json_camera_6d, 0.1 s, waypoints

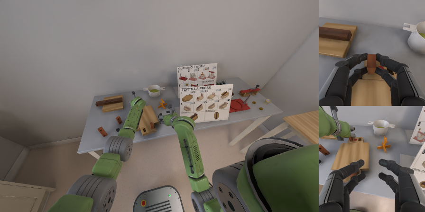R 39 66 717, -30 -11 95, 92 -28 26, 32, tips 18 -24 146, 18 24 146, -18 24 146, -18 -24 147. L -210 -29 928, -30 -6 95, 92 -29 28, 11, tips 18 13 146, 18 -14 146, -18 -15 146, -18 13 146. Base. Camera 752, 0 -68 -74
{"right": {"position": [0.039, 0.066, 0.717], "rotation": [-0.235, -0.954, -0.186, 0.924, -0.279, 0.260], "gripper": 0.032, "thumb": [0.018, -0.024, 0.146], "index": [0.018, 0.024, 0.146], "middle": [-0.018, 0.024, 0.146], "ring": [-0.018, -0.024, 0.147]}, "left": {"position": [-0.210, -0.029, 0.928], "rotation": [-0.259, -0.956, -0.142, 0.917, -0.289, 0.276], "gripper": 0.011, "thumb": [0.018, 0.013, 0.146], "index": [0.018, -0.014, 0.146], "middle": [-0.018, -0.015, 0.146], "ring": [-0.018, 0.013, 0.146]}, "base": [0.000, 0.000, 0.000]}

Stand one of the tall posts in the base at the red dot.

{"right": {"position": [0.038, 0.066, 0.717], "rotation": [-0.236, -0.954, -0.186, 0.924, -0.279, 0.260], "gripper": 0.031, "thumb": [0.018, -0.024, 0.147], "index": [0.018, 0.024, 0.147], "middle": [-0.018, 0.024, 0.147], "ring": [-0.018, -0.023, 0.147]}, "left": {"position": [-0.210, -0.029, 0.928], "rotation": [-0.261, -0.955, -0.139, 0.917, -0.290, 0.274], "gripper": 0.000, "thumb": [0.018, 0.014, 0.146], "index": [0.018, -0.015, 0.146], "middle": [-0.018, -0.016, 0.146], "ring": [-0.018, 0.014, 0.146]}, "base": [0.000, 0.000, 0.000]}
